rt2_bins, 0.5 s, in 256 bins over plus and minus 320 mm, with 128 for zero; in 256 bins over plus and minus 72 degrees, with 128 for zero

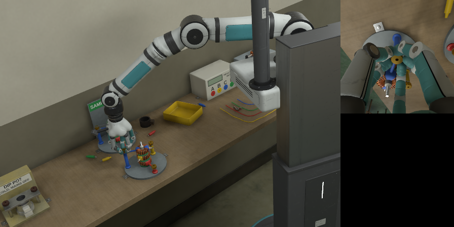R 241 679 108, 0 0 -100, 66 -75 0, 19, tips 0 -18 147, 11 -14 145, 14 9 146, -2 17 146, -17 -3 147. Base. Camera -1180 730 1078, 84 -16 -51, -27 -95 -14

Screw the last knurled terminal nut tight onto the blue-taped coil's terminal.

0 130 125 141 128 128 128 205 128 125 128 132 128 128 129 131 128 125 130 128 125 127 128 128 128 128
